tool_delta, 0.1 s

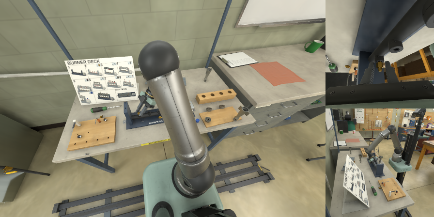R -145 562 396, -54 69 -49, 67 0 -75, 26. Base. Camera 636, 0 80 60, 100 0 0

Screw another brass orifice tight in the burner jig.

R499500499502504501500 B500500500
